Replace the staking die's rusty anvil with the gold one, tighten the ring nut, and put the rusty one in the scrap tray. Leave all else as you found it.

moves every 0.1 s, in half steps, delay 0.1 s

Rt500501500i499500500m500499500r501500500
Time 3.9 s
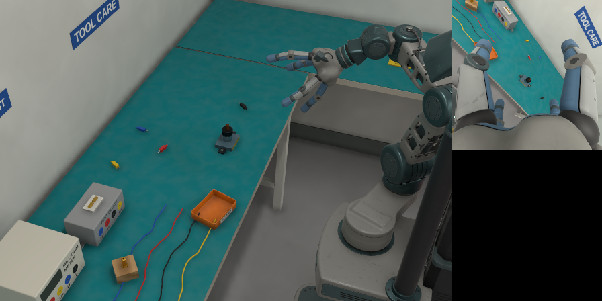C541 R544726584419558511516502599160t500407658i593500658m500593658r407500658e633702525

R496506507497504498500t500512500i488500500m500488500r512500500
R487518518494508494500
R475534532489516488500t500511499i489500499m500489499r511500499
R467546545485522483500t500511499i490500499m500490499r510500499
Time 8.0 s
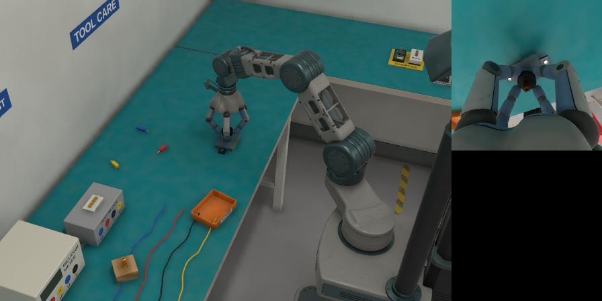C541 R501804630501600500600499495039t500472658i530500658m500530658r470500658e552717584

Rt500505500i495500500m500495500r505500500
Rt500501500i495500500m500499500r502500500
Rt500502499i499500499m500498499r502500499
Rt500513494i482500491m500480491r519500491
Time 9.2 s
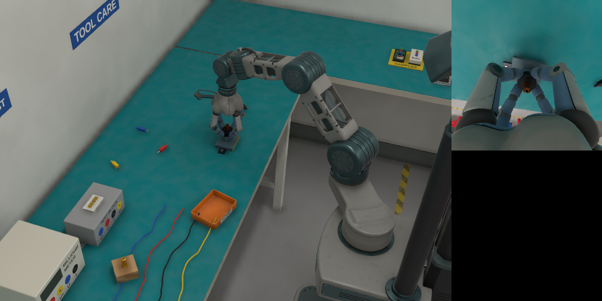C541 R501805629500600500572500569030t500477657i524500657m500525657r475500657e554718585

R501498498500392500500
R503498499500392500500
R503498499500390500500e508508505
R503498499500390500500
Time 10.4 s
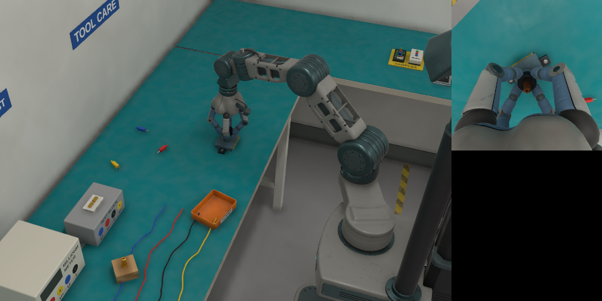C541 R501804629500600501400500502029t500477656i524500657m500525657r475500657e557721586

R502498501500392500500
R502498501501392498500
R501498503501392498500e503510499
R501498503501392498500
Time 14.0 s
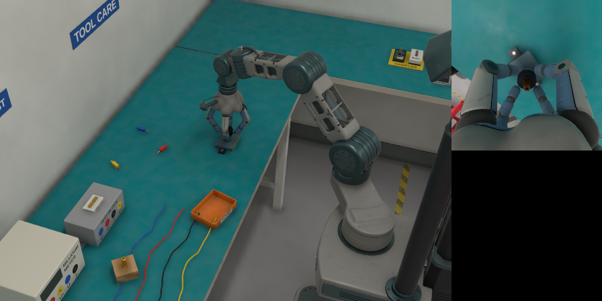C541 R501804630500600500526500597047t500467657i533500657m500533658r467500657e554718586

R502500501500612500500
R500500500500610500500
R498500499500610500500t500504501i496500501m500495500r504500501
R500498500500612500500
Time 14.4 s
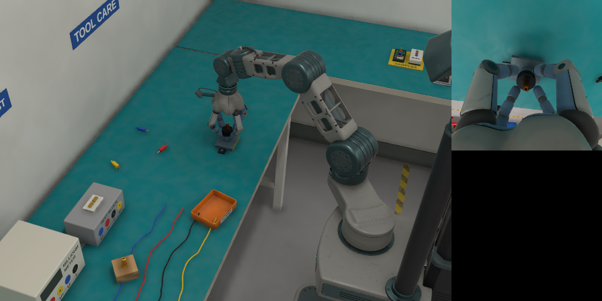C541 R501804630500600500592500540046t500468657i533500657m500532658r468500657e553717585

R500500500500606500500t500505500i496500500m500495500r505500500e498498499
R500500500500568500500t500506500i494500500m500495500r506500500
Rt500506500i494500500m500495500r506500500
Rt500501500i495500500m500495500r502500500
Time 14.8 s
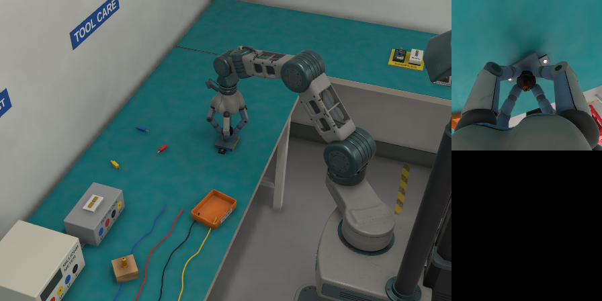C541 R501804630500600500600500490035t500473658i527500658m500527658r472500658e553717585

Rt500503499i498500499m500498499r503500499
Rt500514494i482500491m500481491r520500491
R500500500500476500500t500526486i466500479m500466479r536500478
R500500500500434500500t500532480i457500469m500456468r545500467
R500498500500400500500m500457469r544500468
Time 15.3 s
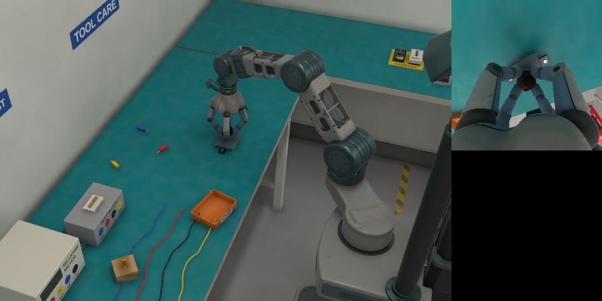C541 R501804630500600500600500503030t500475657i524500657m500524657r475500657e553717585

R500498500500388500500i458500470
R502498501500388500500t500530482r543500469
R502498501500388500500
R502498501499388502500e510508506
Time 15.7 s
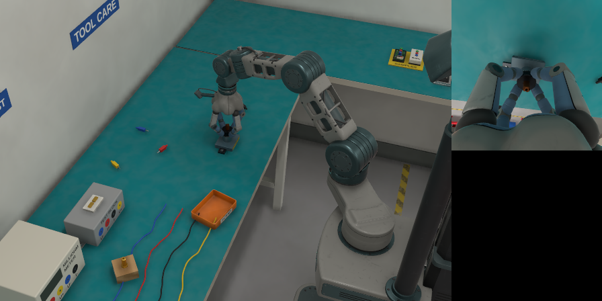C541 R501804630500600500568500573029t500476657i524500657m500524657r475500657e553718585

R502498501499388502500
R502498501500388500500
R500498500500388500500
R502498501500388500500e507510504
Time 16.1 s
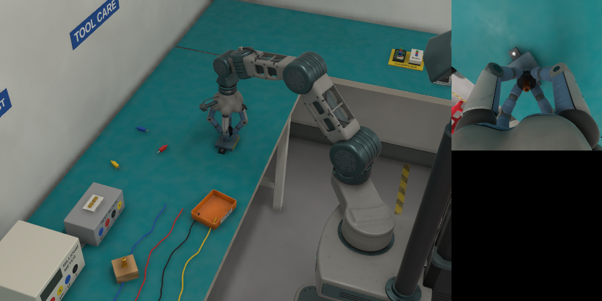C541 R501804629500600500494500600029t500476657i524500657m500524657r475500657e555719586

R502498501500388500500
R502498501500388500500
R502498501498390499500
R502498501498390499500
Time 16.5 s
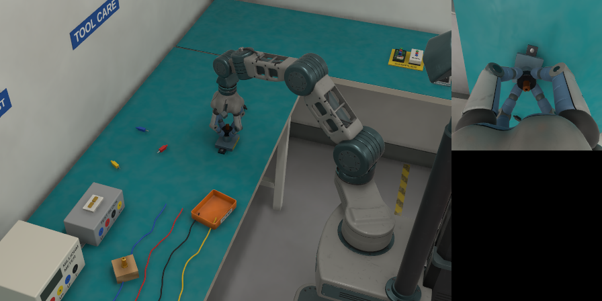C541 R501804629500600500423500564029t500476657i524500657m500524657r475500657e556720586

R502498501500388500500
R502498501500388500500e508510503
R502498501500388500500
R502498501500388500500
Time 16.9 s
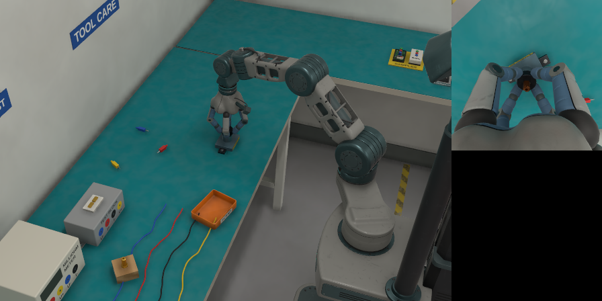C541 R501804629500600500400500499029t500476657i524500657m500524657r475500657e557721586

R502498501500388500500
R502498501500388500500
R502498501500388500500
R500498500500388500500e506512502
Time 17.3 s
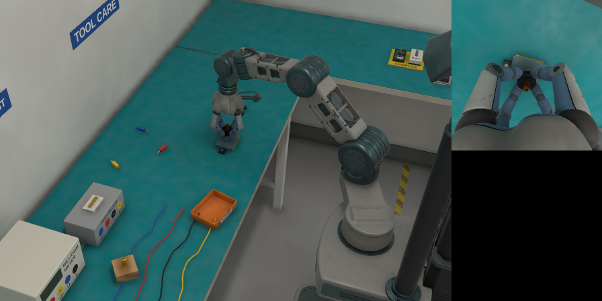C541 R501804629500600500439500420029t500476657i524500657m500524657r475500657e557723587

R500498500500388500500
R502498501500388500500t500516492i477500487m500476487r524500487
R502498501500388500500t500501500i501500500m500501500r501500500
R502498501500412500500t500498500i502500500m500502500r498500500
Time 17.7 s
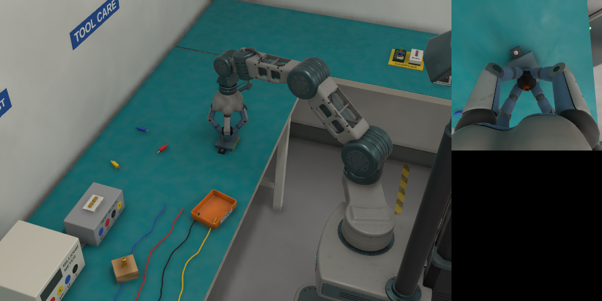C541 R501804629500600499516499401030t500475657i524500657m500525657r475500657e558724587

R500498500500454500500t500496500i504500500m500504500r496500500
Rt500493500i507500500m500506500r494500500
Rm500506500r494500499
Rm500504500r496500499
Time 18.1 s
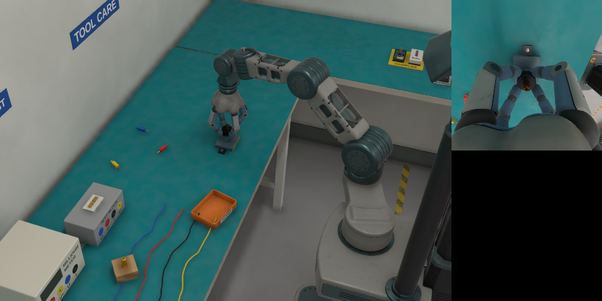C541 R501803630500600499545499411042t500469657i530500657m500530657r469500658e558725588

Rr499500500
R500500500
R500500500500524500500
R500500500500568500500
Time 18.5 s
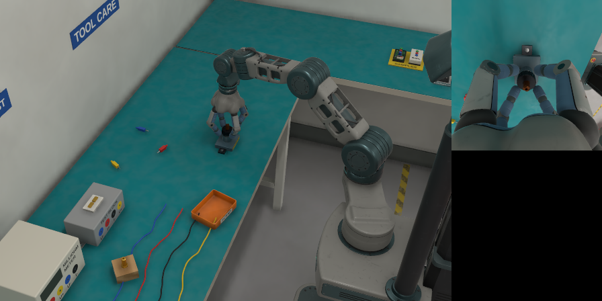C541 R501803630500600499539499408047t500467658i533500657m500533657r467500658e558724587

R500500500501600498500e499498497
R500500500501610498500
R500500500500612500500
R500500500500612500500
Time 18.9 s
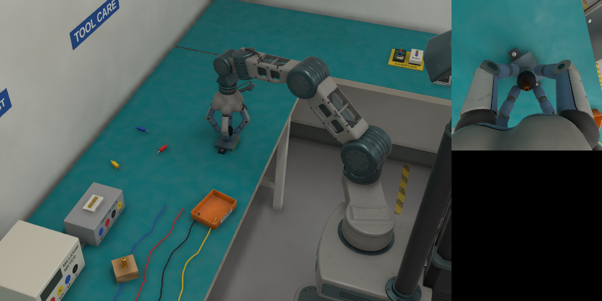C541 R501803630500600500465500406047t500467658i533500657m500533657r467500658e558723587

R500500500500612500500e498496499
R500500500500612500500
R500498500500612500500
R498498499500612500500
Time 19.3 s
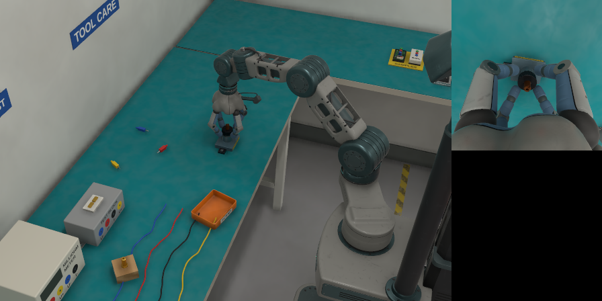C541 R501803630500600500412500452047t500467658i533500657m500533657r467500658e557722587

R500500500500612500500e497498501
R500500500500612500500
R502500501500612500500
R500500500500612500500
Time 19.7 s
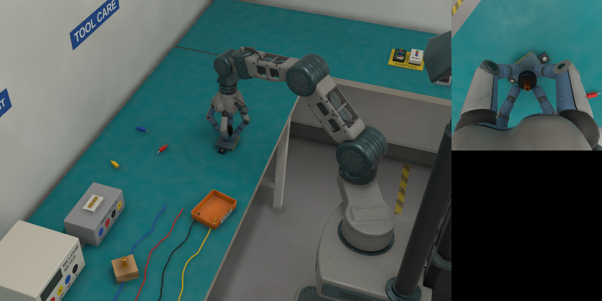C541 R501803630500600500405500530047t500467658i533500657m500533657r467500658e557721586

R498500499500612500500
R500500500500612500500e498498499
R500500500500612500500
R502500501500612500500
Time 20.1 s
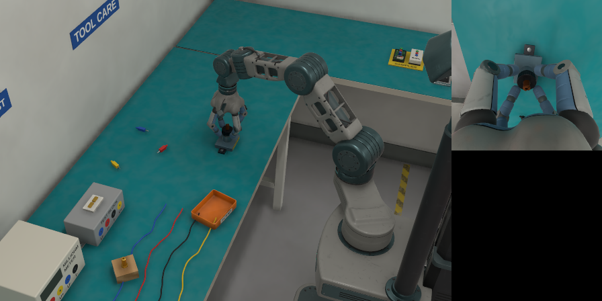C541 R501803630500600500466500594047t500467658i533500657m500533657r467500658e556720586

R500500500500612500500
R498500499500612500500
R500500500500612500500e501498498
R501498498500612500500
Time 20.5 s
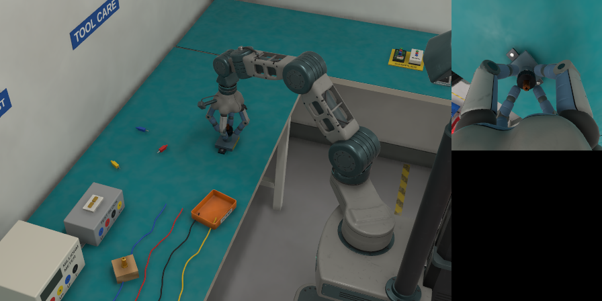C541 R501803630500600500536500593047t500467658i533500657m500533657r467500658e554718585

R503498499500612500500
R500500500500612500500
R498500499500610500500t500505500i496500500m500495500r505500500
R500500500500612500500
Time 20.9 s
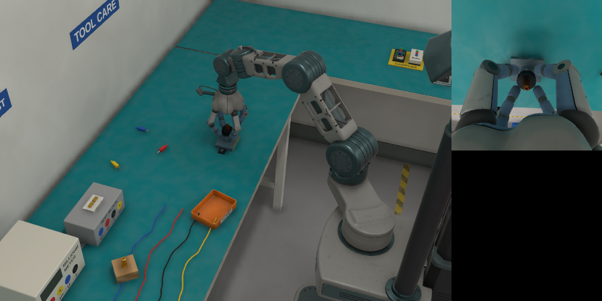C541 R501803630500600500596500529045t500468658i532500657m500532657r468500658e553717585

R500500500502588501500t500505500i496500500m500495500r505500500
R500500500502544501500t500505500i496500500m500495500r506500500
R500500500500512500500t500505500i496500500m500495500r505500500
Rt500501500i496500500m500495500r501500500
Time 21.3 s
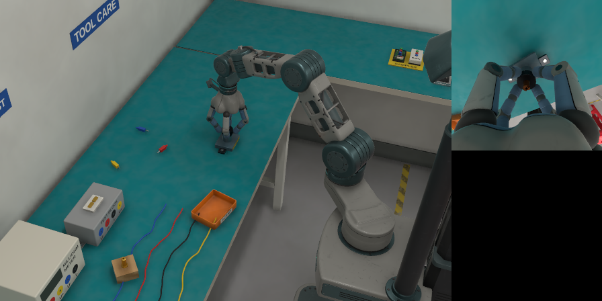C541 R501803629500600500599501489035t500473658i528500657m500527658r473500658e553716584

Ri496500500m500500499
R500500500500492500500t500509496i490500496m500488495r513500494e505506503
R500500500500454500500t500521490i475500486m500473485r530500484e507506504
R500500500500414500500t500524487i469500481m500466480r536500479
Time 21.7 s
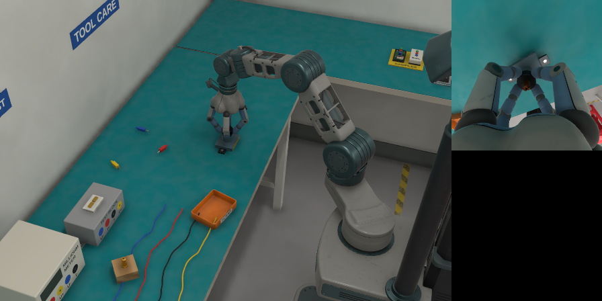C541 R501803630500600500600500495032t500474658i525500657m500525657r474500658e553716584

R500498500500392500500t500525487i468500480m500466479r536500478
R502498501500388500500t500527485i464500477m500462476r539500475
R502498501500388500500t500529483i461500473m500459472r542500471
R502498501500388500500t500530482i459500471m500457470r544500469e508510505
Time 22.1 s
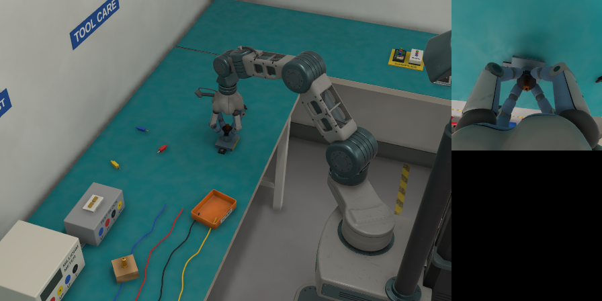C541 R501804630500600500576500565030t500475657i524500657m500524657r475500657e554717585

R502498501500388500500
R502498501500388500500
R500498500500388500500
R502498501500388500500
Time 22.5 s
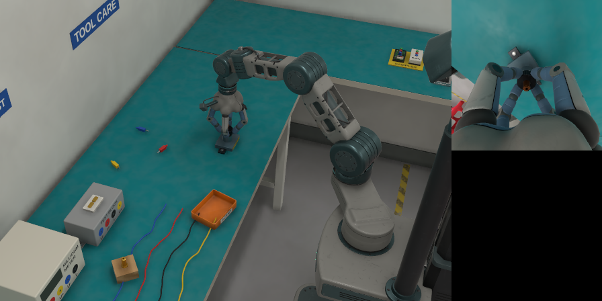C541 R501804629500600500505500600030t500475657i524500657m500524657r476500657e555719585

R502498501500388500500
R502498501500388500500e508510505
R502498501498388499500
R502498501498388499500
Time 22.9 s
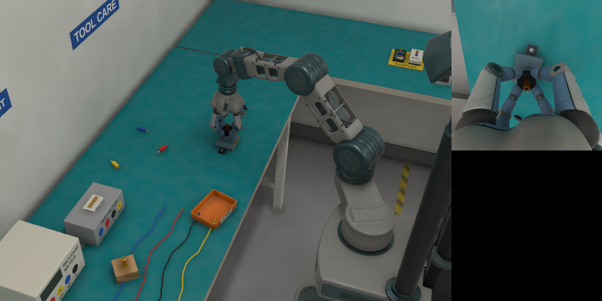C541 R501803629500600500424500565030t500476657i524500657m500524657r476500657e556721586

R502498501500388500500
R502498501500388500500
R502498501500388500500
R502498501500388500500e505508503
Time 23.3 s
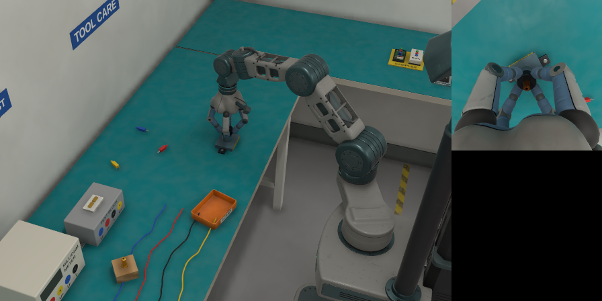C541 R501803629500600500401500489030t500476657i524500657m500524657r476500657e557721586

R502498501500388500500
R502498501500388500500
R502498501501388498500
R502498501501388498500e503510499
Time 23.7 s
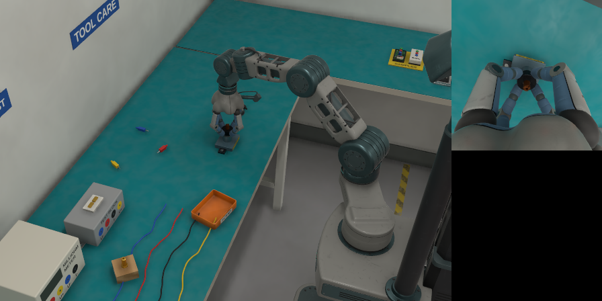C541 R501803629500600500432500427030t500476657i524500657m500524657r476500657e557722587

R502498501500390500500
R502498501500388500500t500523488i467500480m500466479r535500479
R502498501500388500500t500508497i488500495m500487495r513500495
R502498501500396500500t500499500i501500500m500501500r499500500
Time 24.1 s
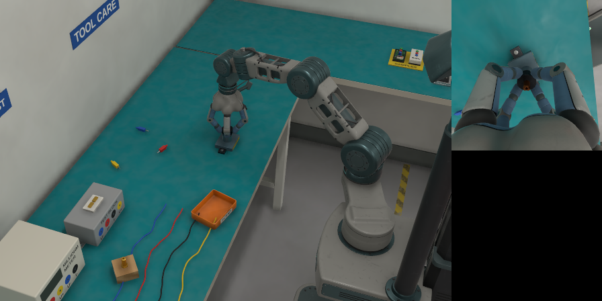C541 R501803629500600500506500400030t500475657i524500657m500524657r475500657e558724587

R502498501500434500500t500497500i503500500m500503500r497500500
R500500500500474500500t500495499i505500499m500505499r496500499
R500500500t500494500i507500500m500507499r494500499
Rr494500499
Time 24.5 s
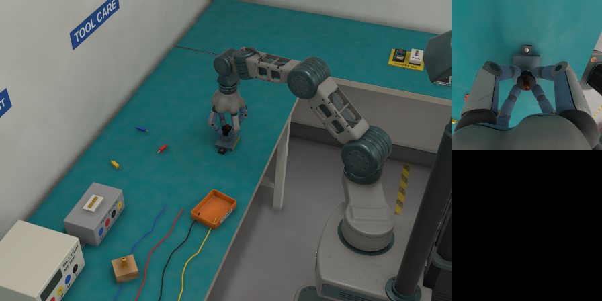C541 R501803630500600500544500410039t500471657i528500656m500529657r471500658e558724587

Ri503500501m500503501r496500500
Rr499500501
hold
Rr501500500
R498500499
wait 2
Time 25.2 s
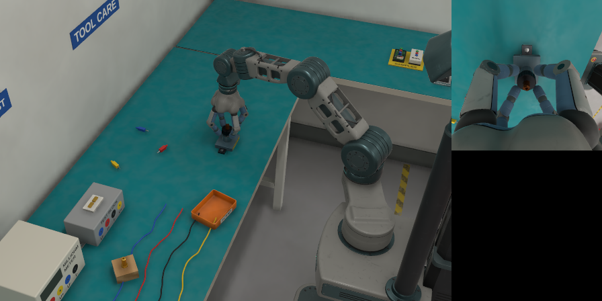C541 R501803629500600500544500410047t500467657i533500657m500533658r467500657e558724587

hold
R500498500500544500500
R500498500500590500500e503500499
R500500500501610498500
R501500498501612498500
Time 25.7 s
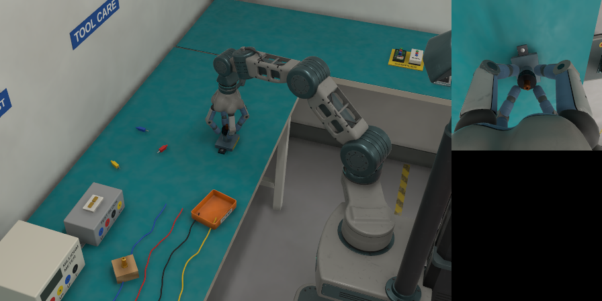C541 R501803629500600500504500400047t500467657i533500657m500533658r467500657e558724587

R498500499500612500500
R500500500500612500500
R502498501500612500500e500498500
R500498500500612500500
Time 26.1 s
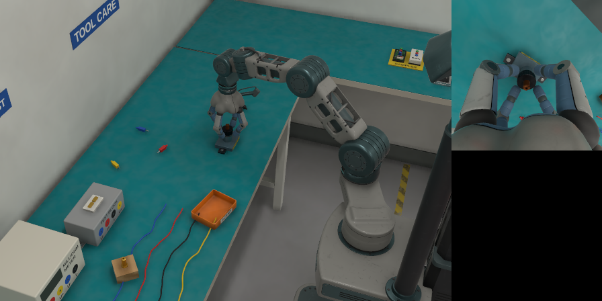C541 R501803629500600500431500428047t500467657i533500657m500533658r467500657e557722587

R502500501500612500500
R500500500500612500500
R498500499500612500500
R500498500500612500500e500498500
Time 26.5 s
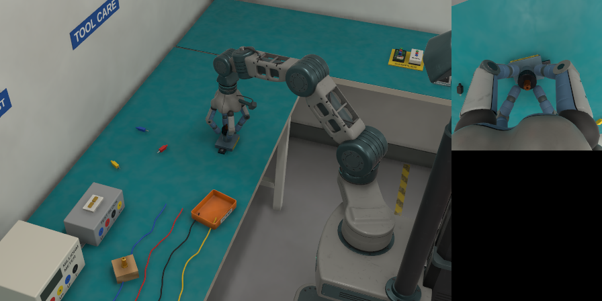C541 R501803629500600500400500501047t500467657i533500657m500533658r467500657e556721586

R500500500500612500500
R502500501500612500500
R498498499500612500500
R500500500500612500500
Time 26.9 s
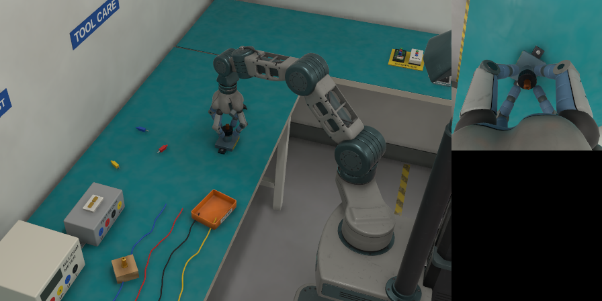C541 R501803629500600500432500573047t500467657i533500657m500533658r467500657e556720586

R500500500500612500500e498496499
R500498500500612500500
R500498500500612500500
R500500500500612500500
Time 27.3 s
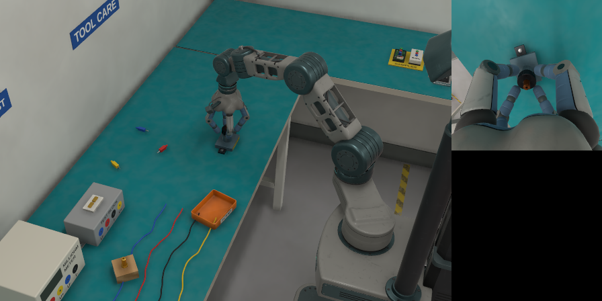C541 R501803630500600500496500600047t500467657i533500657m500533658r467500657e555719586

R501500498500612500500e499496497
R500498500502612501500
R500498500502612501500
R498500499500612500500t500504500i495500500m500494500r505500500
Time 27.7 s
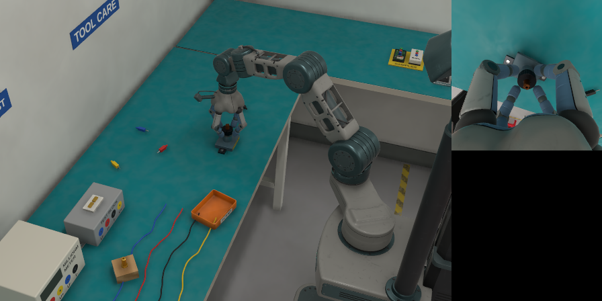C541 R501802629500600500570500571047t500467657i533500657m500533658r467500657e554718585

R500500500500612500500
R500500500500604500500t500504500i495500500m500494500r505500500e498498499
R500500500500566500500t500504500i495500500m500494499r505500500
R502500501500526500500t500504500i495500500m500499499r505500500
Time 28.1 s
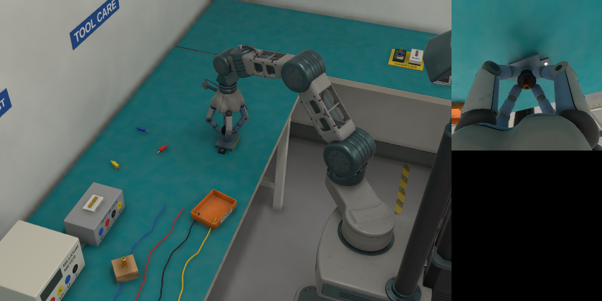C541 R501802629500600500600500494037t500471657i528500658m500528658r472500657e553716584

Rt500504500i495500500r501500500
Rt500505498i491500496m500490496r509500496
Rt500515492i475500486m500472486r526500486
Rt500521488i467500479m500466481r534500480
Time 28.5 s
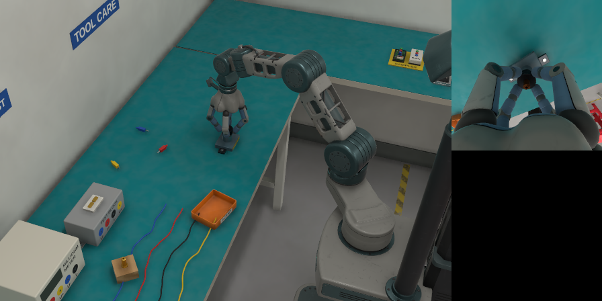C541 R501802630500600500599500488034t500474658i526500658m500526657r473500658e553716584

Rt500520489i468500481m500468482
Rr532500481
hold
hold
R500498500500456500500
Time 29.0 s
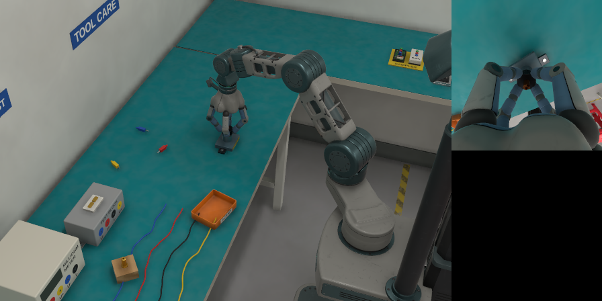C541 R501803630500600500599500489030t500475656i524500657m500524657r475500657e553716584

R502498501500410500500
R502498501500388500500t500520489i467500479m500467480r534500479
R502498501500388500500t500523487i463500475m500463476r538500475
R500498500500388500500t500526485i460500471m500460472r541500471
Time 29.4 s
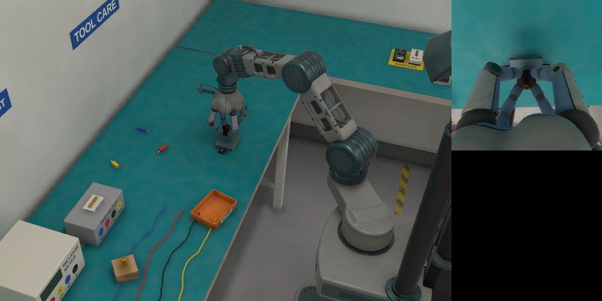C541 R501803630500600501582499557030t500475656i524500657m500524657r475500657e554717585

R500498500500388500500t500527485i458500470m500458471r543500470e508510505
R500496500499386502500
R502496501497386501500
R500498500500388500500
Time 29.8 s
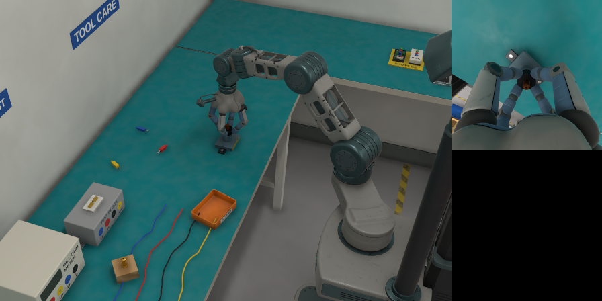C541 R501803630500600500515500599030t500475656i524500657m500524657r475500657e555719586

R500498500500388500500
R500496500500388500500
R500498500498388499500e507510504
R502498501500388500500
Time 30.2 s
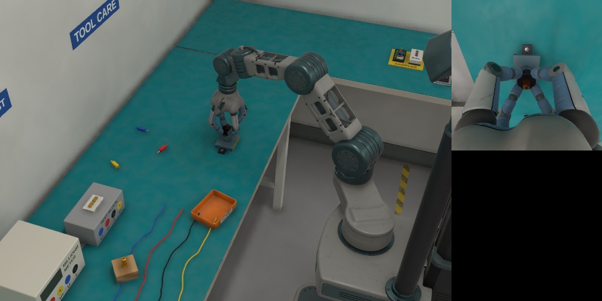C541 R501803629500600500439500579030t500475656i524500657m500524657r475500657e556720586

R502498501500388500500
R502498501500388500500
R502498501498388499500
R502498501501388498500e502510501
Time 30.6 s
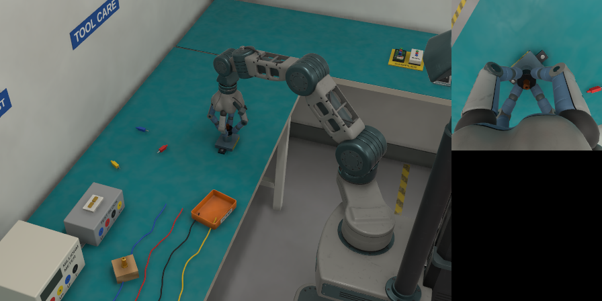C541 R501802629500600500400500510030t500475656i524500657m500524657r475500657e557721586

R500498500501388498500
R501498498500388500500
R500498500500386500500
R502500501500386500500
